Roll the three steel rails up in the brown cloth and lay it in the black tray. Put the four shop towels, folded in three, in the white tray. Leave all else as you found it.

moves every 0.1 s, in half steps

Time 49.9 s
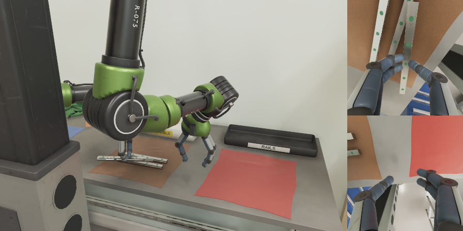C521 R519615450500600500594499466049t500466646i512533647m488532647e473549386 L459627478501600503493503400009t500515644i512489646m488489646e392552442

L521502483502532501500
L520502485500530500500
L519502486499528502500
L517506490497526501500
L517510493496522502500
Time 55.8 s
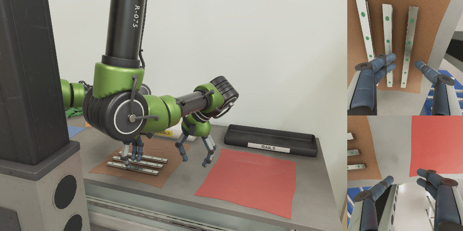C521 R519615450500600500594500466049t500466646i512533647m488532647e473549386 L465631475500600501467501406041t500530645i512472646m488472646e401551447

L499498504t500504500i500496500m500496500
L501498506t500504500i500496500m500496500
L501498506t500504500i500496500m500496500
L501498506t500505500i500495500m500495500
L501498506
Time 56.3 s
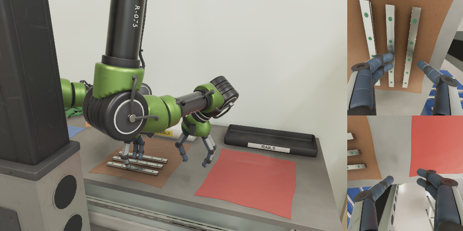C521 R519615450500600500594500466049t500466646i512533647m488532647e473549386 L465630476500600501467500406053t500535645i512466646m488466646e402550448

L503498507t500505500i500495500m500495500
L502498508i500496500m500496500
L502498508t500505500i500495500m500495500
L502498508m500496500
L502498508t500505500i500495500m500495500
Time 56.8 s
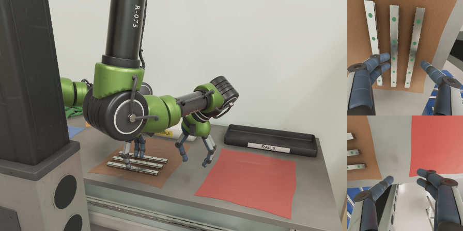C521 R519615450500600500594500466049t500466646i512533647m488532647e473549386 L466630478500600501467500406065t500542645i512460646m488460646e403550449

L504498508
L504498508t500505500i500494500m500494500
L503498507i500496500m500496500
L502498508t500505500i500494500m500494500
L502498508i500497500m500497500
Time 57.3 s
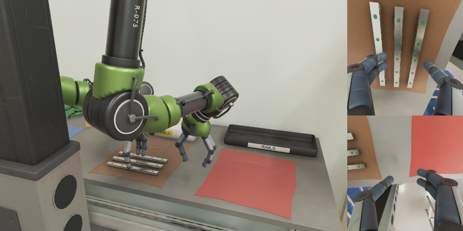C521 R519615450500600500594500466049t500466646i512533647m488532647e473549386 L467630480500600501467500406078t500548645i512453646m488453647e404550450

L502498508t500506500i500495500m500495500
L502500508t500503500
L502500508t500506500i500494500m500494500
L502500508t500503500i500496500m500496500
L503498507t500506500i500494500m500494500
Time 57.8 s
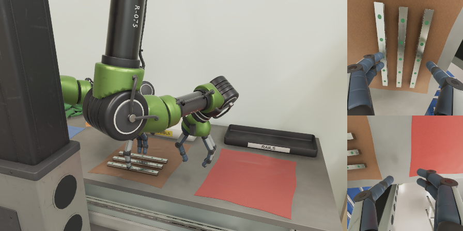C521 R519614450500600500594500466049t500466646i512533647m488532647e473549385 L467630482500600501467501406092t500555645i512446646m488446647e405549451

L503498507t500503500i500496500m500497500
L501498506t500506500i500495500m500495500
L501500506t500504500
L499500504t500505500i500495500m500495500
L499500504m500496500
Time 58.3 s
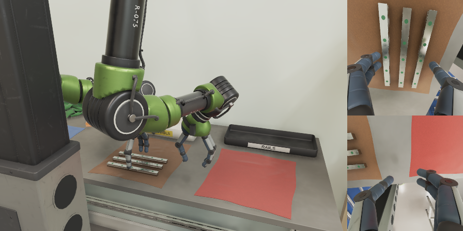C521 R519615450500600500594500466049t500466646i512533647m488532647e473549385 L468630483500600501467501406105t500562645i512440647m488440647e406549452

L499500504t500504500i500496500m500496500
L501500506t500504500i500496500m500496500
hold
L501502503i500498500m500498500
L499502502
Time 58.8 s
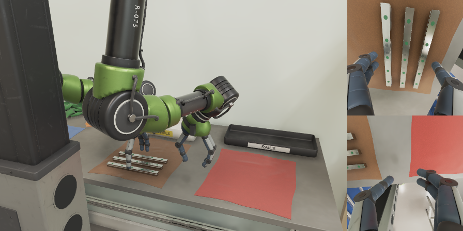C521 R519615450500600500594500466049t500466646i512533647m488532647e473549385 L468630484500600501467500406115t500567645i512434647m488435647e407549453

L499504502
L498506499
L498510499
L498512499
L498514499
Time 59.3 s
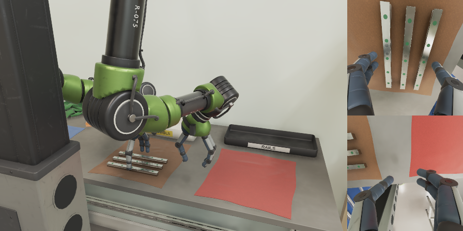C521 R519615450500600500594500466049t500466646i512533647m488532647e473549385 L468632484500600501467500406116t500567645i512434647m488434647e408548453

L498516499
L498516499
L497512498
hold
hold
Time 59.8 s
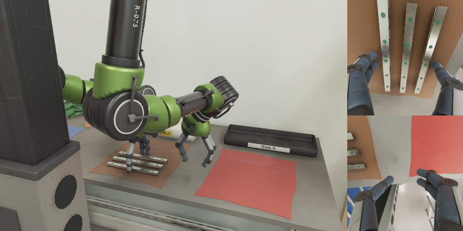C521 R519615450500600500594500466049t500466646i512533647m488532647e473549385 L468635484500600501467501406116t500567645i512434647m488434647e408548454

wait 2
Lt500497500i500502500m500501500
Lt500493502i500505501m500505501
Lt500499500i500501500m500501500
Lt500496501i500504501m500503501
Lt500500499i500501499m500502499
Lt500497500i500503500m500502500
Lt500501499i500500499m500500499
hold
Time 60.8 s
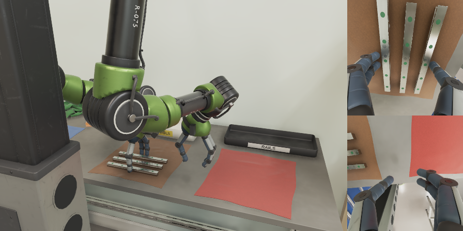C521 R519615450500600500594500466049t500466646i512533647m488532647e473549385 L468635484500600501467501406106t500562646i512439646m488438647e408548454

Lt500499500i500501500m500501500
Lt500493501i500505501m500505501
Lt500499500i500501500m500501500
Lt500496501i500504501m500503501
Lt500492501i500507501m500506501
Lt500486501i500511501m500511501
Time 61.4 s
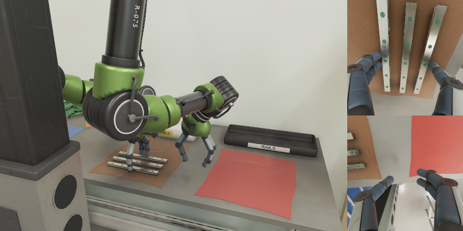C521 R519614450500600500594500466049t500466646i512533647m488532647e473549385 L468635484500600501467501406097t500557646i512443647m488442648e408548454

hold
Lt500506499i500496499m500497499
Lt500508499i500495499m500496499
hold
Lt500500499i500500499
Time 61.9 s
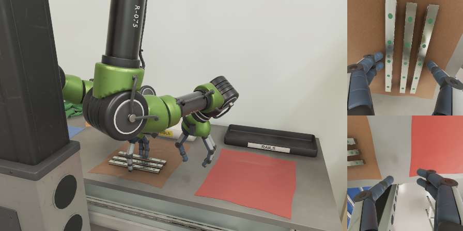C521 R519615450500600500594500466049t500466646i512533647m488532647e473549385 L468635484500600501467501406094t500556646i512445647m488445647e408548454

Lt500493500i500505500m500504500
Lt500500499i500501500m500500499
Lt500494500i500505500m500505500
Lt500499500i500502500m500502500
Lt500496500i500503500
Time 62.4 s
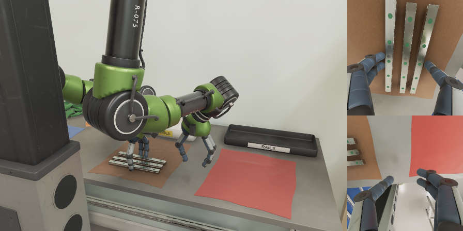C521 R519615450500600500594500466049t500466646i512533647m488532647e473549385 L468635484500600501467501406084t500550646i512450647m488449647e408548454

Lt500492500i500506500m500506500
Lt500499500i500501500m500501500
Lt500495500i500505500m500504500
Lt500503500i500499500m500501500
Lt500499500i500501500
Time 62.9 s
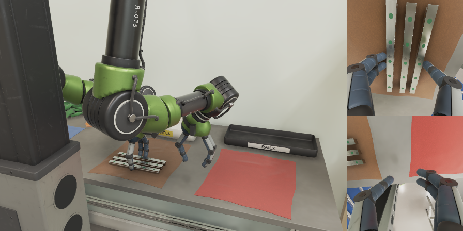C521 R519615450500600500594500466049t500466646i512533647m488532647e473549385 L468635484500600501467501406078t500547646i512453647m488452647e408548454

Lt500495500i500504500m500503500
Lt500490499i500507500m500506500
Lt500487499i500510500m500509500
Li500509500m500508500
Lt500506501i500499500m500500499
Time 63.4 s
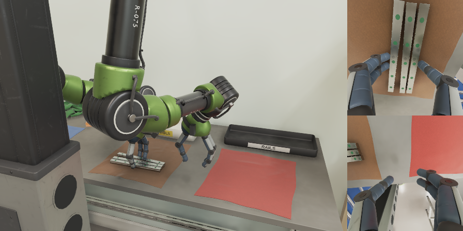C521 R519615450500600500594500466049t500466646i512533647m488532647e473549385 L468635484500600501467501406058t500535645i512461647m488460647e408548454

Lt500511501i500496500m500498500
Lt500510500m500497500
Lt500503500
hold
Lt500499500i500501500m500501500
Lt500495500i500505500m500505500
Lt500499500i500501500m500501500
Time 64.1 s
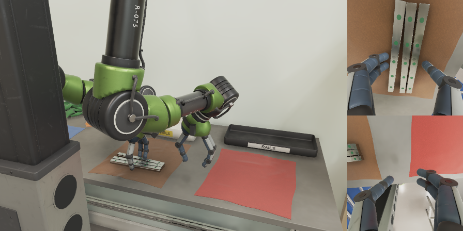C521 R519615450500600500594500466049t500466646i512533647m488532647e473549385 L468635484500600501467501406069t500544646i512458647m488458647e408548454

Lt500493499i500505499m500505499
Lt500497500i500501500m500502500
Lt500496500i500503500m500504500
Lt500494500i500505500m500506500
Lt500490498i500509499m500509499
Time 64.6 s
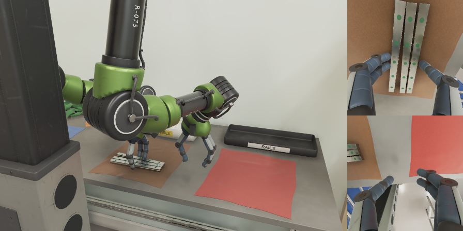C521 R519615450500600500594500466049t500466646i512533647m488532647e473549385 L468635484500600501467501406058t500538646i512463647m488462647e408548454

Lt500493498i500506499m500507499
Lt500495499i500505499m500505499
Lt500499500i500501500m500501500
Lt500502502i500500501m500500501
Lt500500501
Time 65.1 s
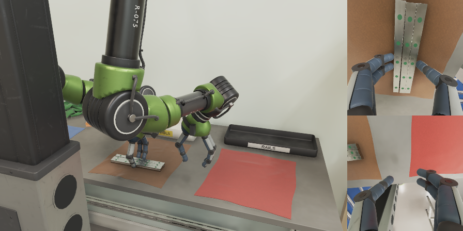C521 R519614450500600500594500466049t500466646i512533647m488532647e473549385 L468635484500600501467501406047t500532644i512468646m488468646e408548454

Lt500495500i500504500m500504500
Lt500489498i500508499m500508499
Lt500487497i500510498m500510498
Lt500491498i500507499m500507499
Lt500490497i500508498m500508498
hold
Lt500488497i500511498m500510498
hold
hold
Li500510498
hold
hold
hold
hold
hold
hold
hold
hold
hold
hold
hold
hold
hold
hold
hold
hold
hold
hold
Lm500510498
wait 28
Lt500494499i500505499m500505499
Lt500499500i500501500m500501500
Lt500501500i500498500m500498500
Lt500502500i500497500m500497500
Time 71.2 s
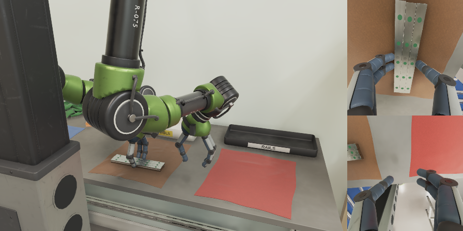C521 R519615450500600500594500466049t500466646i512533647m488532647e473549385 L468635484500600501467501406045t500531645i512469646m488469646e408548454

Lt500503500i500496500m500496500
Lt500503500
hold
Lt500502500
Lt500502500i500499500m500499500
hold
Li500499500
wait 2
L498484499t500501500i500499500m500499500
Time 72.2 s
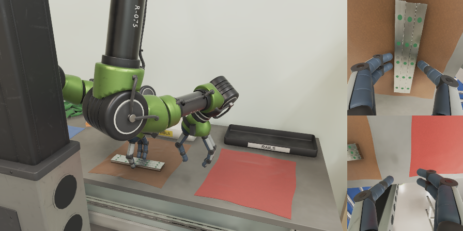C521 R519615450500600500594500466049t500466646i512533647m488532647e473549385 L468635484500600501467501406053t500535645i512465646m488466646e408548454

L498470499t500502500i500498500m500498500
L498464499500496500500
L497466498500492500500i500499500
L495474497500482500500
L491480496500474500500
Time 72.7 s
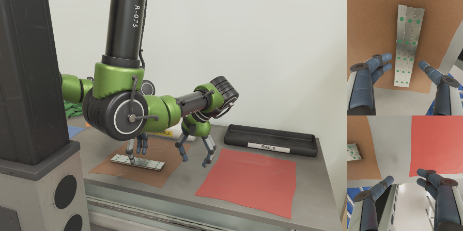C521 R519615450500600500594500466049t500466646i512533647m488532647e473549385 L468629484500600501470501404056t500537645i512464646m488464646e406549452

L485486494500466500500
L479488492498462499500
L471490489498460499500
L465492488500458500500t500501500i500499500m500499500
L460492484500458500500
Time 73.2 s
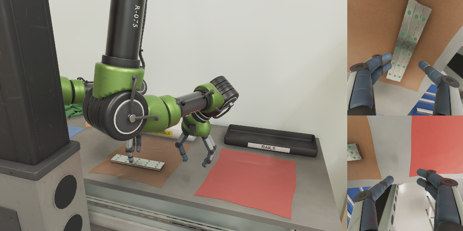C521 R519615450500600500594500466049t500466646i512533647m488532647e473549386 L464627483500600500494500400056t500537645i512464646m488464646e399551448

L455492484500456500500
L452494481500454500500i500499500
L449494482500454500500t500501500m500499500
L448496481500454500500
L450496480500454500500
